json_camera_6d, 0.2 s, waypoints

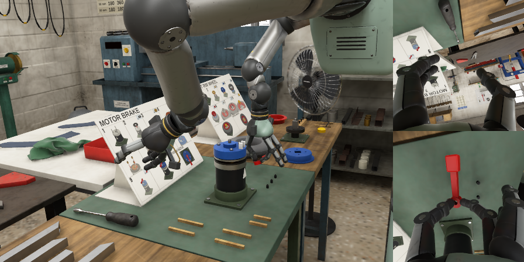R 222 96 1308, 4 96 28, 84 12 -53, 9, tips 0 -17 143, 23 86 141, 0 10 144, -23 90 140. L -167 74 986, -68 53 51, -63 -6 -78, 77, tips 0 46 145, 23 -44 147, 0 -49 147, -23 -78 145. Base. Camera 543, -5 -96 -28
{"right": {"position": [0.222, 0.096, 1.308], "rotation": [0.540, -0.256, 0.802, 0.841, 0.115, -0.529], "gripper": 0.009, "thumb": [0.000, -0.017, 0.143], "index": [0.023, 0.086, 0.141], "middle": [0.000, 0.010, 0.144], "ring": [-0.023, 0.090, 0.140]}, "left": {"position": [-0.167, 0.074, 0.986], "rotation": [0.384, 0.846, -0.371, -0.626, -0.058, -0.778], "gripper": 0.077, "thumb": [0.000, 0.046, 0.145], "index": [0.023, -0.044, 0.147], "middle": [0.000, -0.049, 0.147], "ring": [-0.023, -0.078, 0.145]}, "base": [0.000, 0.000, 0.000]}

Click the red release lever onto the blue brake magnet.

{"right": {"position": [0.214, 0.053, 1.287], "rotation": [0.733, -0.219, 0.644, 0.679, 0.177, -0.713], "gripper": 0.000, "thumb": [0.000, -0.006, 0.139], "index": [0.023, 0.080, 0.144], "middle": [0.000, -0.006, 0.137], "ring": [-0.023, 0.088, 0.141]}, "left": {"position": [-0.167, 0.074, 0.985], "rotation": [0.384, 0.846, -0.371, -0.626, -0.057, -0.778], "gripper": 0.077, "thumb": [0.000, 0.046, 0.145], "index": [0.023, -0.044, 0.147], "middle": [0.000, -0.049, 0.147], "ring": [-0.023, -0.078, 0.145]}, "base": [0.000, 0.000, 0.000]}
